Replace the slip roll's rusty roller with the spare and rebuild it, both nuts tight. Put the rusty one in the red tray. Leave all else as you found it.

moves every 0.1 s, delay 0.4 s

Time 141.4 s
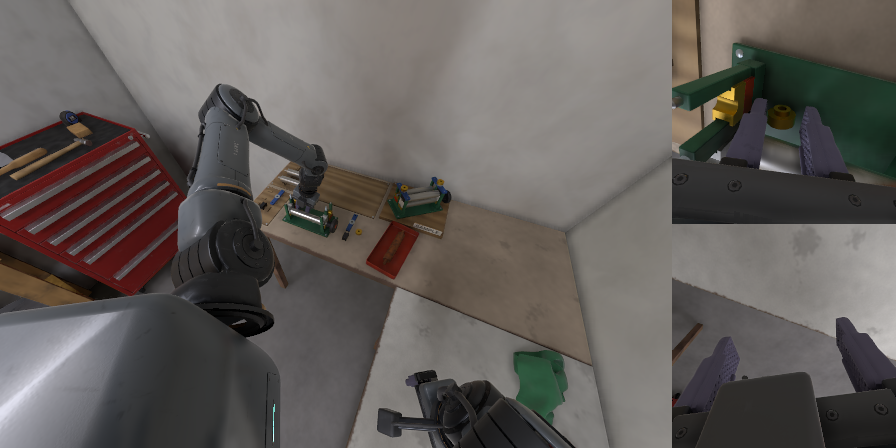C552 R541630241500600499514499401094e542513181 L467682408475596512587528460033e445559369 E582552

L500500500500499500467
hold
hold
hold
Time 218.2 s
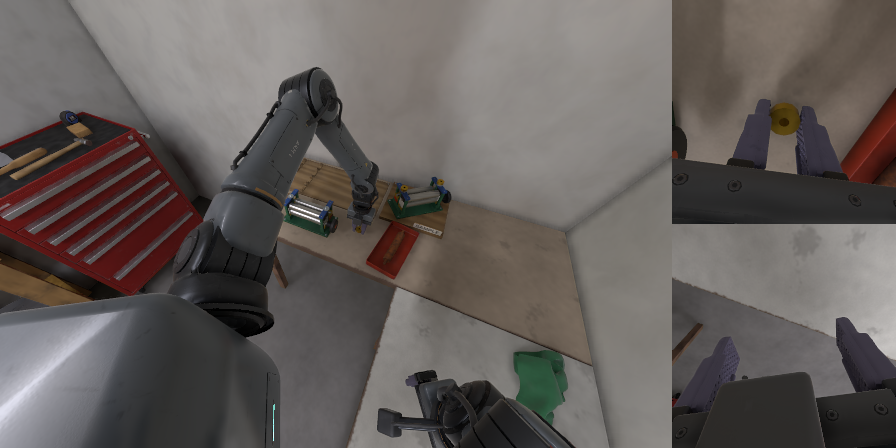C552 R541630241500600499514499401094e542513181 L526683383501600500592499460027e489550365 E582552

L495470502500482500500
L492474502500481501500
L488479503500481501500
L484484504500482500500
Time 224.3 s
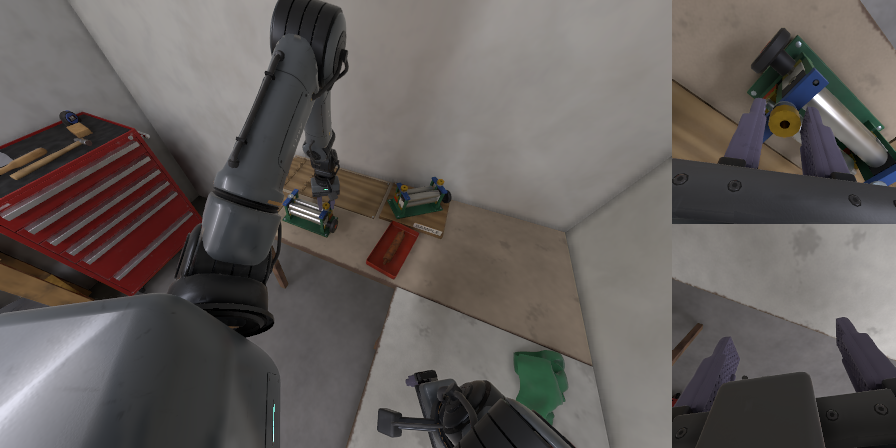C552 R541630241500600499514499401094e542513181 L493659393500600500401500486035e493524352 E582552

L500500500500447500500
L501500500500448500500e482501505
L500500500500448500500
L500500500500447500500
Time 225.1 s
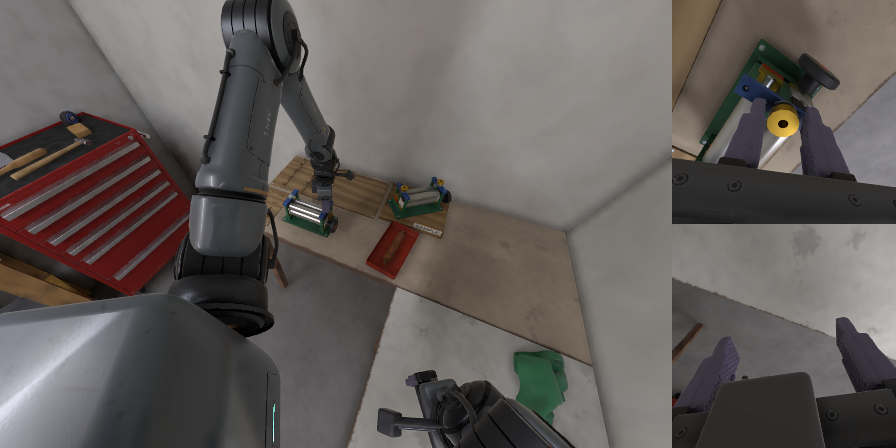C552 R541630241500600499514499401094e542513181 L493660393500600500511500401035e474524357 E582552

L500500500500447501500
L500500500500448500500
L500500500500448500500
L500500499500447500500
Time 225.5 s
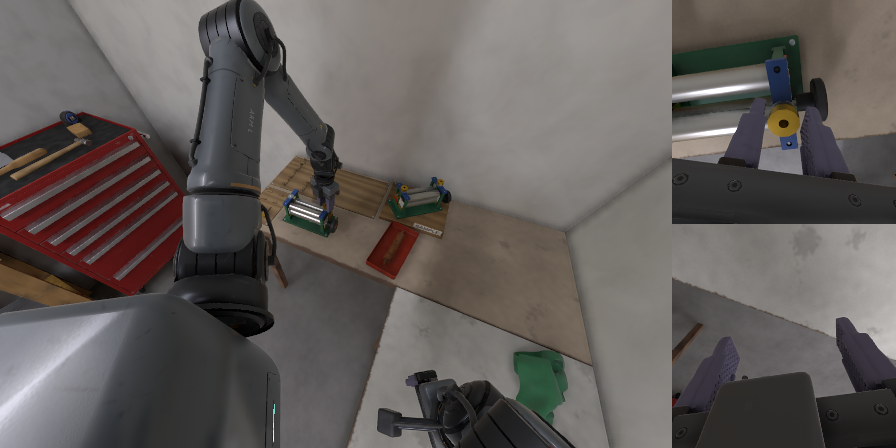C552 R541630241500600499514499401094e542513181 L493659393501600500579499439035e464526359 E582552

L500500500500447500500
L500500500500447500500e489508503
L500500500500447501500
L500500500500447500500
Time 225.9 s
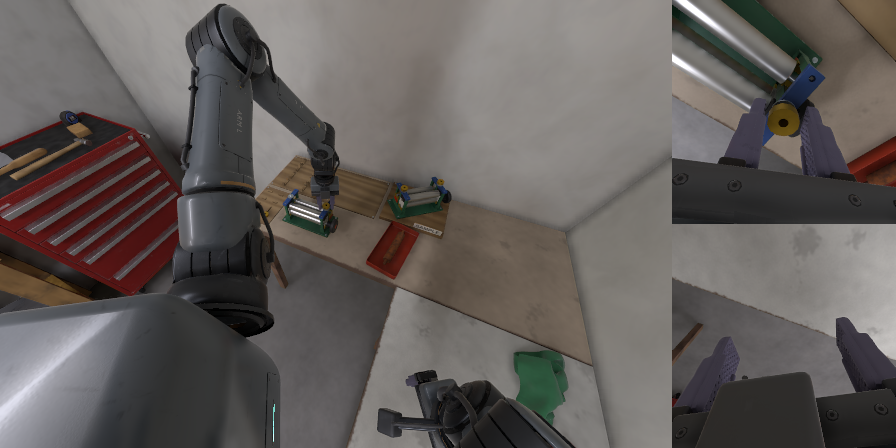C552 R541630241500600499514499401094e542513181 L493659393500600500599500514035e457530361 E582552

L500500500500447500500
L500500500500448500500
L500500500500447500500
L500500500500447500500
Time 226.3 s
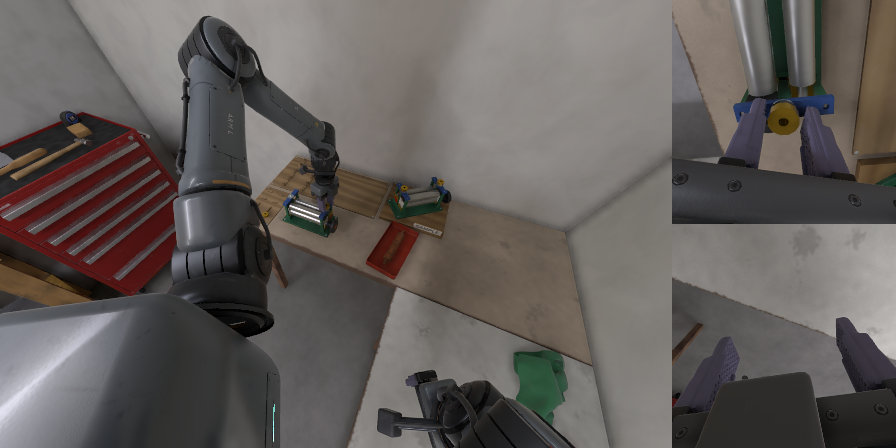C552 R541630241500600499514499401094e542513181 L493659393500600500558500582035e452534362 E582552

L500500500499447500500
L500500500499447500500
L500500500500447500500
L500500500500447500500
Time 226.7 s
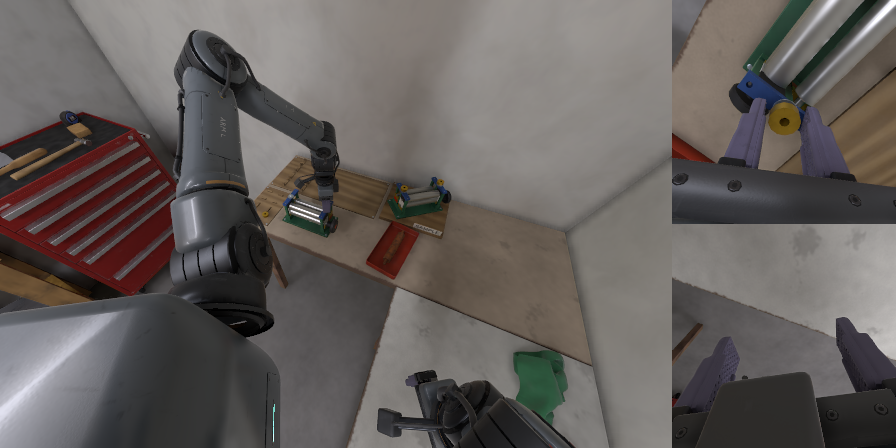C552 R541630241500600499514499401094e542513181 L493659393500600501481500598035e447538363 E582552

L500500500500451500500
L499500500500470500500
L500500500500490500500
hold
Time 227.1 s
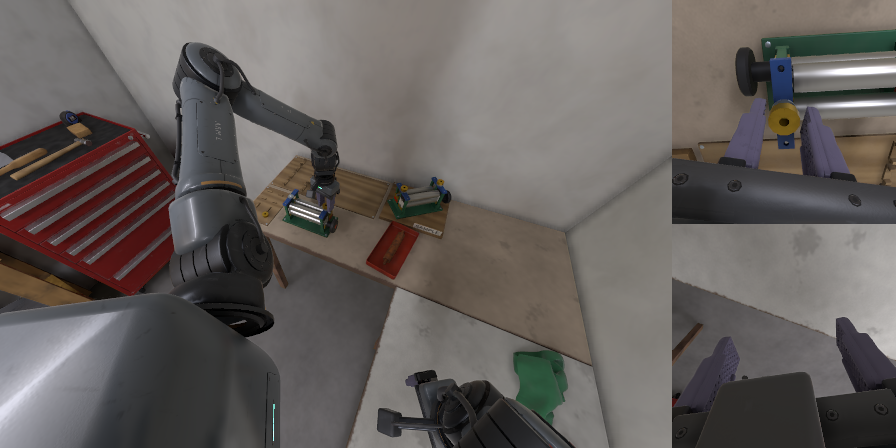C552 R541630241500600499514499401094e542513181 L493659393500600500416500554035e443542364 E582552

L500500500500500500465
hold
hold
hold
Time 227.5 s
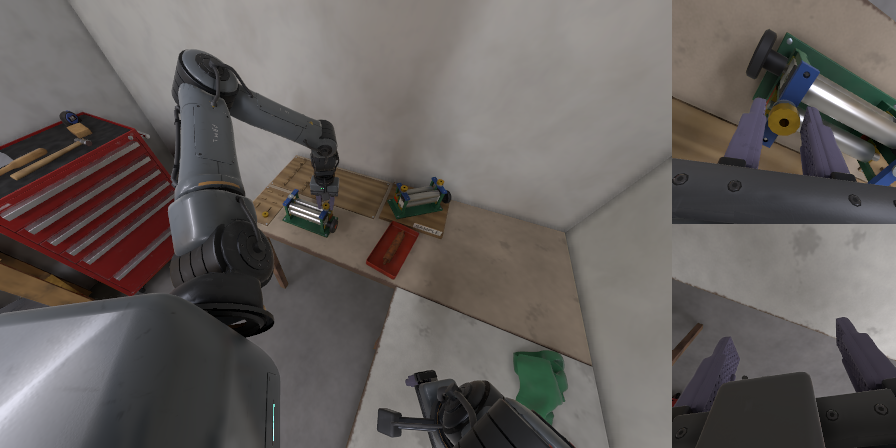C552 R541630241500600499514499401094e542513181 L493659393500600500401500510035e441544364 E582552

hold
hold
hold
hold
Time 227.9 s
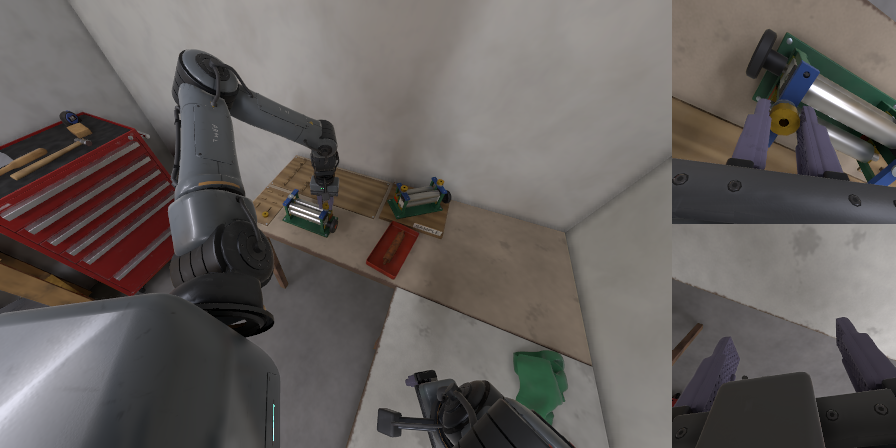C552 R541630241500600499514499401094e542513181 L493659393500600500401500510027e441544364 E582552

L500500500500523500500
L500500500500545500500
L500500500500552500500e508489498
L500500500500553500500
L500500500500553500500
L500500500500553500500
L500500500500553500500
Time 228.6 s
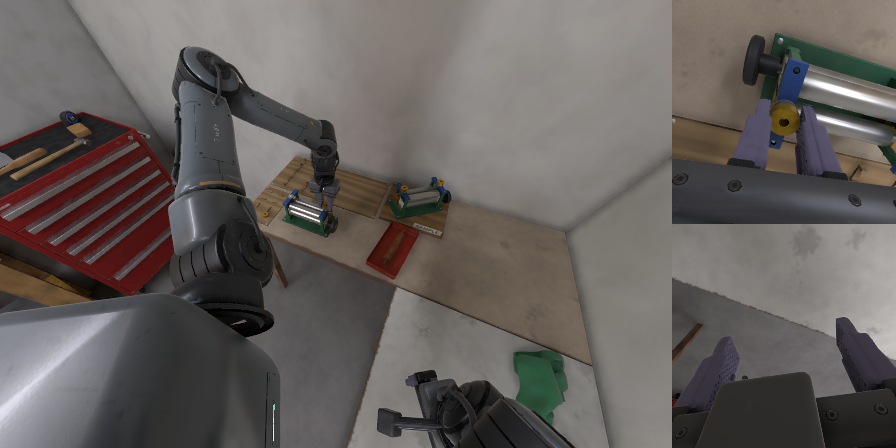C552 R541630241500600499514499401094e542513181 L493659393500600500409500542026e442542364 E582552

L500500500500553500500
L500500500500553500500
L500500500500553500500
L500500500500553500500
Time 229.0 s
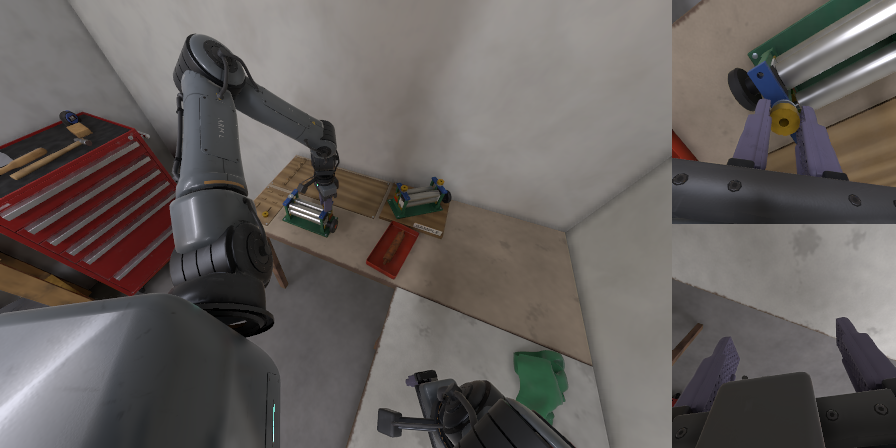C552 R541630241500600499514499401094e542513181 L493659393500600500467500595026e446538363 E582552

L500500500500553500500e514489497
L500500500500553500500
L500500500500553500500
L500500500500553500500
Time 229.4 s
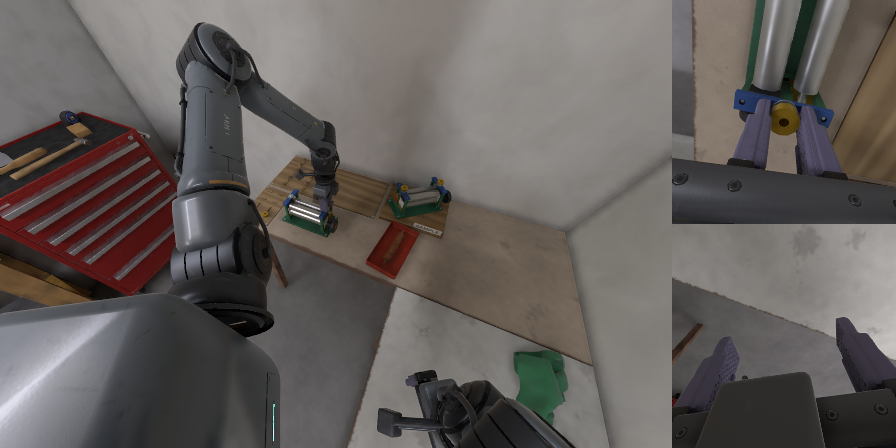C552 R541630241500600499514499401094e542513181 L493659393500600500546500589026e450535362 E582552

L500500500500553500500
L500500500500553500500e518491496
L500500500500553500500
L500500500500553500500
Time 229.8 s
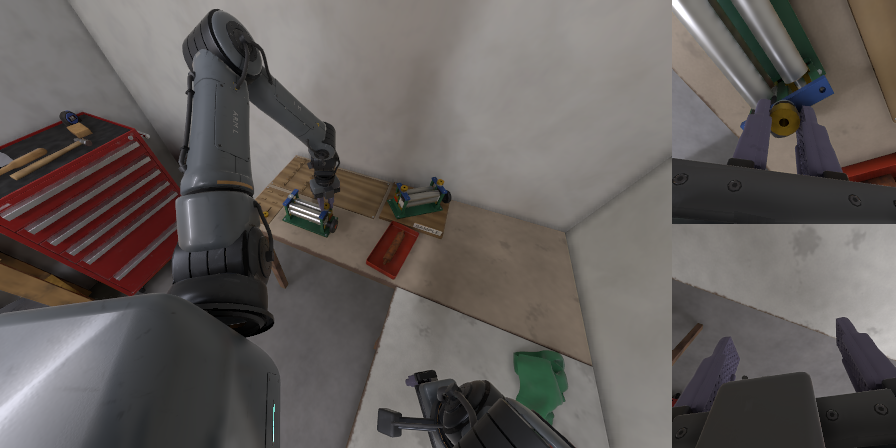C552 R541630241500600499514499401094e542513181 L493659393500600500596500529026e456530361 E582552

L500500500500552500500
L500500500500553500500
L500500500500553500500e522495494
L501500500500553500500
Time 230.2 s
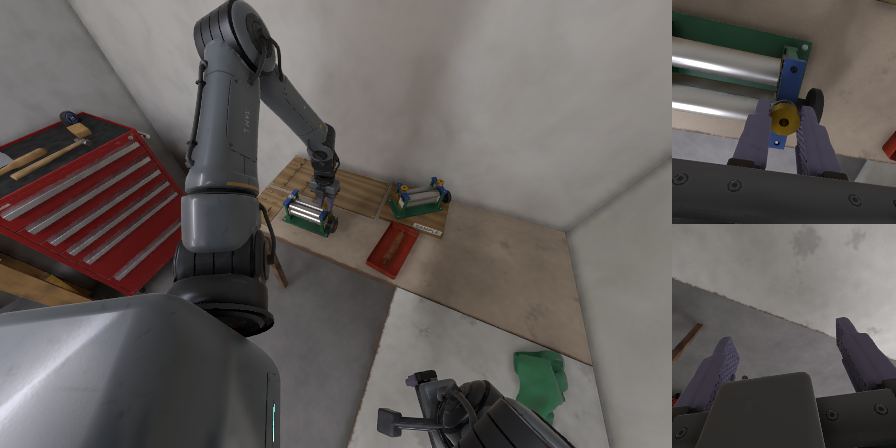C552 R541630241500600499514499401094e542513181 L493659393500600500587500451026e464527359 E582552

L500500500500553500500
L500500500500553500500
L500500500500553500500
L500500500500553500500e524500494
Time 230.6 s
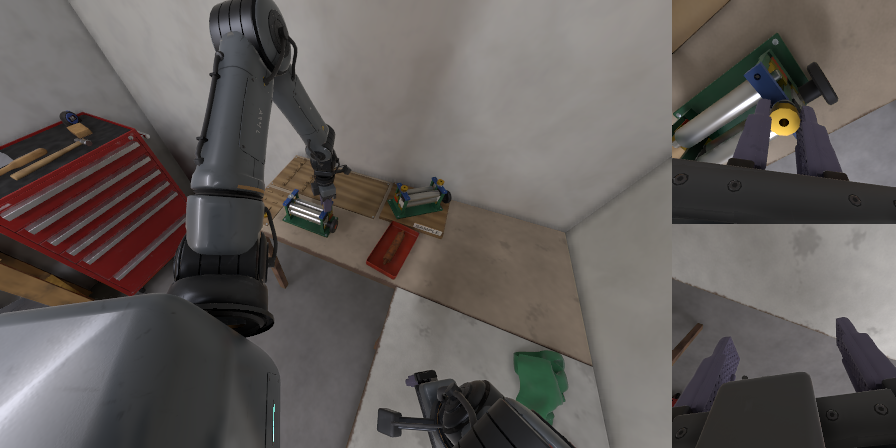C552 R541630241500600499514499401094e542513181 L493659393500600500525500403026e472524357 E582552

L500500500500553500500
L500500500500552500500
L500500500500549500510
L500500500500531500509
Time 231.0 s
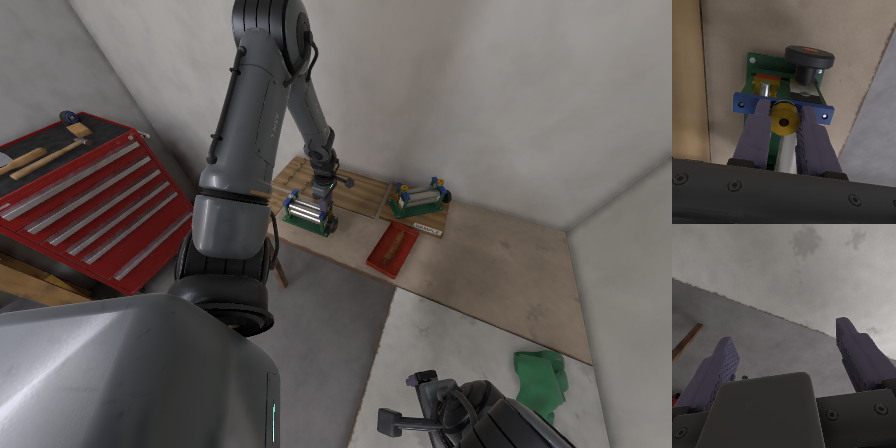C552 R541630241500600499514499401094e542513181 L493659393500600500447501415026e481523355 E582552

hold
L500500500
hold
hold
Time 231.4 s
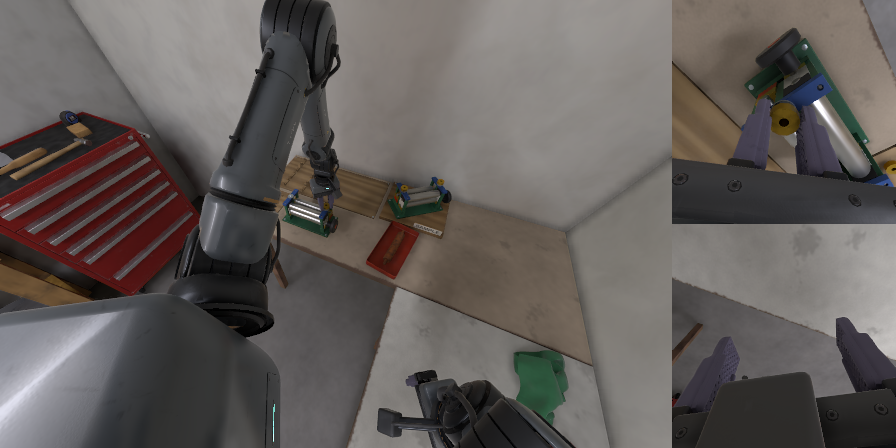C552 R541630241500600499514499401094e542513181 L493659393501600500403501477026e490524352 E582552

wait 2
L500500500500478500500
L500500500500456500500
L500500500500448500500
L500500500500447500500e482499505
